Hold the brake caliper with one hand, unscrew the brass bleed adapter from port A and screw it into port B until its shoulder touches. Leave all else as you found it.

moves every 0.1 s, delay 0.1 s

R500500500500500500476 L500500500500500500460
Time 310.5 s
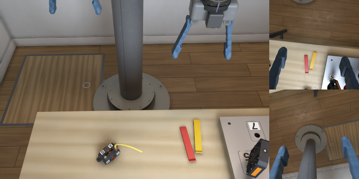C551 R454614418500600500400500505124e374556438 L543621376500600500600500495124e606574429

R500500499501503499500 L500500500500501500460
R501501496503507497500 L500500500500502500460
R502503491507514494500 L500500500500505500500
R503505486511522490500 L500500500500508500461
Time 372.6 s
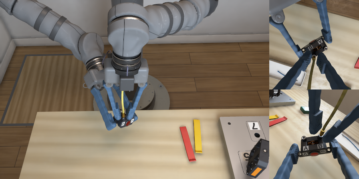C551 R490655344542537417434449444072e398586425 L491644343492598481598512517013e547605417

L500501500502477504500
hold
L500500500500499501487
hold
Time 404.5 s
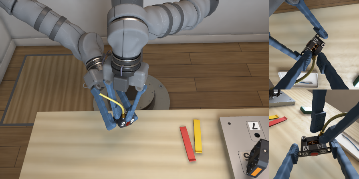C551 R490655344542537417434449444072e398586425 L491645343492598481598505483013e548605417

L500500500505433513500
L500500500505433513500
L500500501505433513500
L500500500505433513500
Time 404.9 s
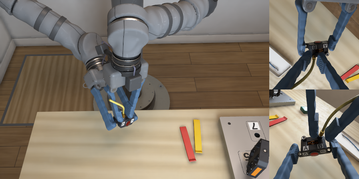C551 R490655344542537417434449444072e398586425 L491645343492598481578518559013e547606417

L499500500505437513500
L500500500504456509500
L501500500502477505500
hold
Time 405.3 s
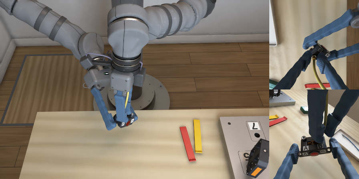C551 R490655344542537417434449444072e398586425 L491645343492598481522520595013e546607418

L500499500500499500487
L500500500
hold
L500500500
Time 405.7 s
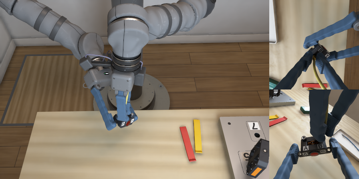C551 R490655344542537417434449444072e398587425 L491645343492598481519520596007e546607418

hold
hold
L500500500498518497500
L500500500497536493500
L500500500496550490500
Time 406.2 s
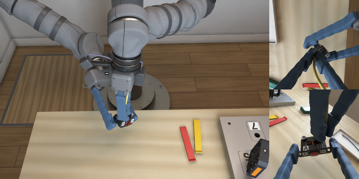C551 R490655344542537417434449444072e398587425 L491645343492598481524521595006e546607418

L500500500495553490500
L500500500495553490500
L500500500496553490500
L500500500496554489500
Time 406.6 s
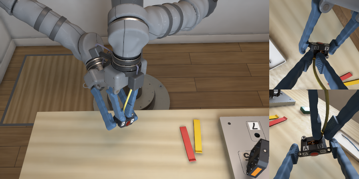C551 R490655344542537417435449444072e398587425 L491645343492598481576519562006e547606417

L500500500496554489500
L500500500496552490500
L500500500496550491500
L500500500496546491500
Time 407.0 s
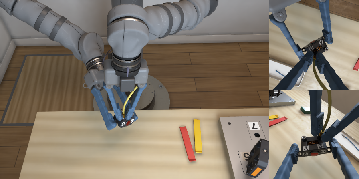C551 R490655344542537417435449444072e398587425 L491645343492598481600509503006e547605417

L500500500496543492500
L500500500496539493500
L501500500497536493500
L501500500497533493500
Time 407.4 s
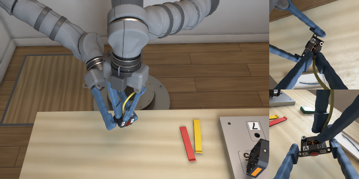C551 R490655344542537417434449444072e398587425 L490645343492598481588498452006e548604417

L501500500498532493500
R500499500500500500500 L500500500498531494500
L500500500498531494500
L500500500497531494500
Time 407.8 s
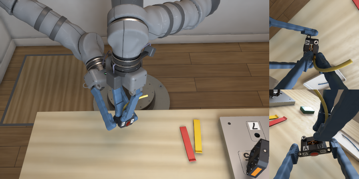C551 R490655343541537417434449444072e398586425 L491645343492598481562490422006e548604416

R500500501 L500500500497531494500
L500500500497531494500
L500501500498529494500
L500500500498527495500
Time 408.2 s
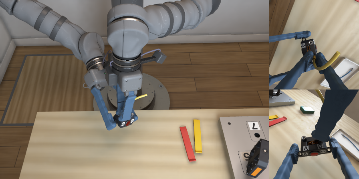C551 R490655344541537417434449444072e398586425 L491645343492598481529484406006e549603416

L500500500498524496500
L500500500499516497500
hold
hold
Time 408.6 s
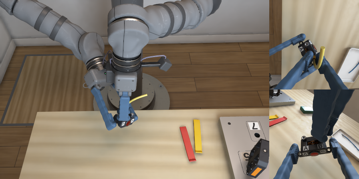C551 R490655344541537417434449444072e398586425 L491645343492598481500481402006e549603416

hold
R500499500500500500510
R500499500500500500509
hold
hold
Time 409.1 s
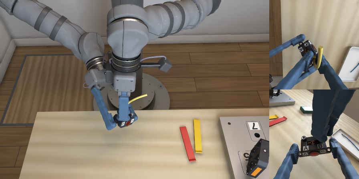C551 R490655344541537417434449444073e398586425 L491645343492598482498481402006e549603416

hold
R499498502502502502500e505489496
R499496504505504505500
R500492507509506507500
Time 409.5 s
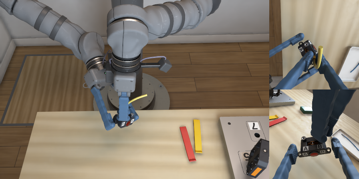C551 R490655344541538417434449445081e398586425 L491645343492598481498481402006e549603416

R500492509512507509500
R499493509511507508500
R499494508508505507500
R499497504505503504500
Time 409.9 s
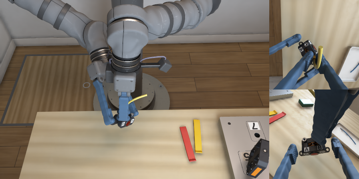C551 R490652346531550419434450444081e403574422 L491645343492598481498481402006e549603416

hold
hold
R500500500500501500460
R500500500500500500460
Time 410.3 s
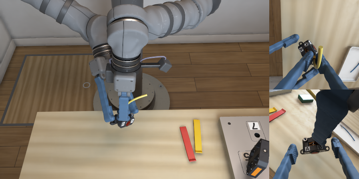C551 R490651347527555421435450443081e405571421 L491645343492598481498481402006e549603416

R500500501500500500460
hold
R500500500500500500460
R500500500500500500490
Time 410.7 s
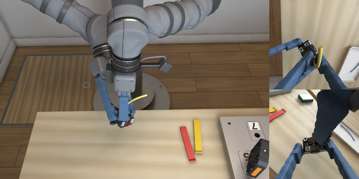C551 R490651348527555421435450443054e405571421 L491645343492598481498481402006e549603416

R500500500500500500490
R500500500500500500490
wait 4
L500500500500500500510
L500500500500500500508
hold
hold
hold
